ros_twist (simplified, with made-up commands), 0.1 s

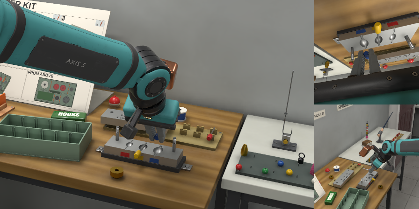R 630 6 72, 50 20 -84, -37 93 0, 11. Camera -188 -631 581, 73 57 -39, 64 -77 6

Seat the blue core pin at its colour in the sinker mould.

twist: {linear: {x: -0.055, y: -0.024, z: -0.053}, angular: {x: 0.00, y: 0.00, z: 0.00}}
gripper: {position: 0.000}
